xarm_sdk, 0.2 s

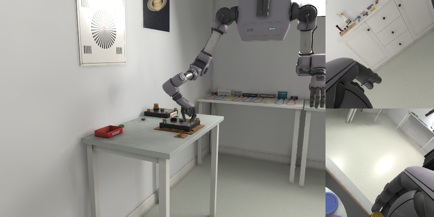R 329 -350 75, 0 0 -100, -18 98 0, 16, tips 15 30 125, 22 61 125, 5 62 126, -12 43 56, -28 40 51. L 310 280 215, 0 0 -100, -100 0 0, 96, tips 15 12 123, 26 -105 124, 5 -107 125, -16 -106 122, -40 -102 103. Base. Camera 1770 181 434, -88 -43 -19, -43 90 0
right.set_servo_cartesian([329.3, -350.5, 75.3, -179.9, -0.3, -169.6])
right.set_gripper_position(142)
right.move_thumb(15.1, 30.5, 124.6)
right.move_index(21.7, 61.1, 125.3)
right.move_middle(5.0, 62.0, 125.7)
right.move_ring(-11.8, 42.6, 55.7)
right.move_little(-27.7, 40.0, 50.8)
left.set_servo_cartesian([309.8, 280.0, 214.8, -180.0, 0.0, -90.0])
left.set_gripper_position(850)
left.move_thumb(15.0, 12.1, 123.0)
left.move_index(25.9, -105.4, 124.4)
left.move_middle(5.0, -106.7, 125.0)
left.move_ring(-16.1, -106.2, 121.7)
left.move_little(-39.7, -102.0, 103.2)
base.move(0.0, 0.0, 0.0)

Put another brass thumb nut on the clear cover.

right.set_servo_cartesian([328.8, -350.4, 69.6, -180.0, -0.3, -169.6])
right.set_gripper_position(11)
right.move_thumb(15.9, 42.2, 121.6)
right.move_index(21.6, 56.5, 124.6)
right.move_middle(5.0, 56.0, 123.6)
right.move_ring(-11.6, 42.6, 55.6)
right.move_little(-27.3, 39.3, 51.4)
left.set_servo_cartesian([309.7, 280.0, 214.7, -180.0, 0.0, -90.0])
left.move_thumb(15.0, 12.0, 123.1)
left.move_middle(5.0, -106.5, 125.1)
left.move_ring(-16.1, -106.3, 121.7)
base.move(0.0, -0.1, 0.0)
